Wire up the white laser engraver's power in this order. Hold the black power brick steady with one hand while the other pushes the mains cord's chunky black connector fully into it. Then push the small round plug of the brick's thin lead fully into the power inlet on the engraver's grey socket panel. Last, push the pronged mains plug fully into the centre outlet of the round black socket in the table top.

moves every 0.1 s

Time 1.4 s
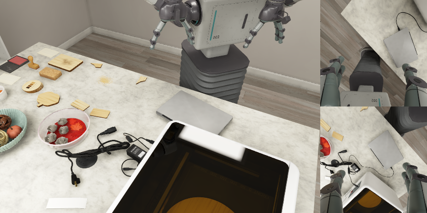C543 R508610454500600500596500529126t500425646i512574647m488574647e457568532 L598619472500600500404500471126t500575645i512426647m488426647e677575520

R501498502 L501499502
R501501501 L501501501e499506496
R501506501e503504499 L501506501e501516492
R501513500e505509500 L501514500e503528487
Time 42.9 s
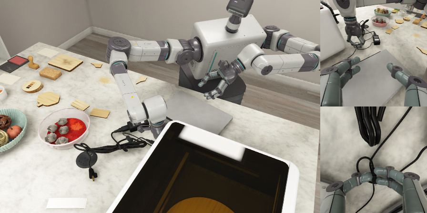C543 R497710416509599505494495600005t500489629i512509630m488512630e451642498 L545668458421559481476500597060t500539645i512462646m488462647e681650491

R492497490500514500500
R492499490500514500500
R494501493500511500500
R495502496499508500500
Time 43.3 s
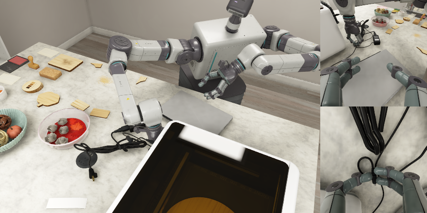C543 R494710412510599504512495599005t500489629i512509630m488512630e452641497 L545668458421559480476500597060t500539645i512462646m488462647e681650491

R498502499499504500500
R499502501
hold
Rt500503498i500497499m500497499
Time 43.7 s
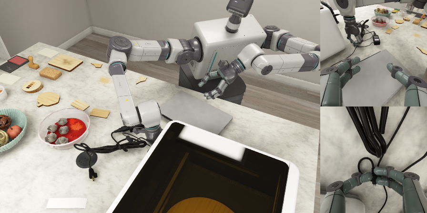C543 R493711411511599503517495598005t500489629i512509630m488512630e452641497 L545668458421559480476500597060t500539645i512462646m488462647e681650491

hold
Rt500504498m500496499
Rt500505497i500496498m500496498
R500498501
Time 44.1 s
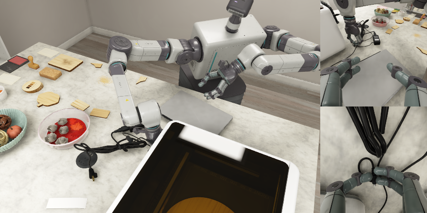C543 R493711411510599503517495599004t500489629i512509630m488512630e452641497 L545668458421559480476500597060t500539645i512462646m488462647e681650491

R500498500500501500500t500506497i500495498m500495498
R498497498500502500500
R497497497500503500500t500507496i500494497m500494497
R496497496500503500500
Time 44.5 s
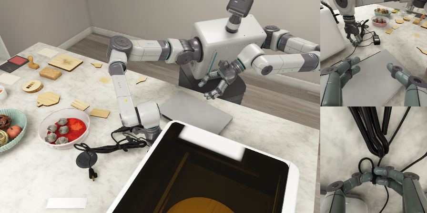C543 R492711410511599503519495598004t500489629i512509630m488512630e453641496 L545668458421559481476500597060t500539645i512462646m488462647e681650491

R497498496500503500500t500508495i500493496m500493496
R498499498
R499500499t500509494i500492496m500492496
hold
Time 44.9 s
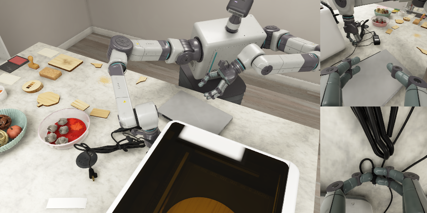C543 R491711408511599503521495598004t500489629i512509630m488512630e453640495 L545668458421559481476500597060t500539645i512462646m488462647e681650491

hold
Rt500511493i500491495m500491495
hold
R500498502
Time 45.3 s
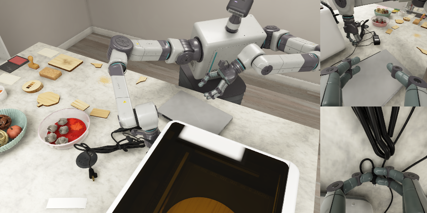C543 R491711408511599503521495598004t500489629i512509630m488512630e453640495 L545668458421559480476500597060t500539645i512462646m488462647e681650491

R500496503500501500500t500512492i500490494m500489495
R500492505
R500485508500502500500
R499478511499503500500t500513490i500488493m500488493
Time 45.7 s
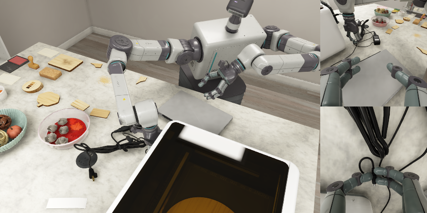C543 R491708409511599503523495597004t500489629i512509630m488511631e453640496 L545668458421559481476500597060t500539645i512462646m488462647e681650491

R498473513499505500500
R498473514500506500500t500515490i500487493m500487493
R499477512501506500500
R500484509501504500500
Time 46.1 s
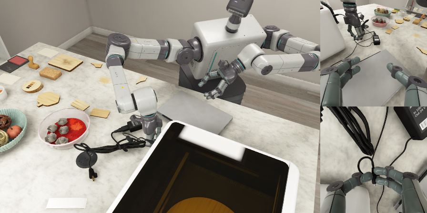C543 R490698414511599501531495595004t500489630i512509631m488511631e450640501 L545668458421559480476500597060t500539645i512462646m488462647e681650491

R500491505t500516489i500486492m500486492
R500496503500501501500
hold
R500498502500500500500
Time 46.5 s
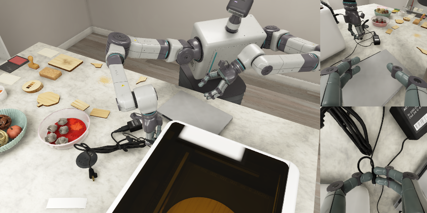C543 R490697414510599501532495595003t500489630i512508631m488511631e450639502 L545668458421559481476500597060t500539645i512462646m488462647e681650491

hold
hold
R499492503500501501500
R498483503499503502500
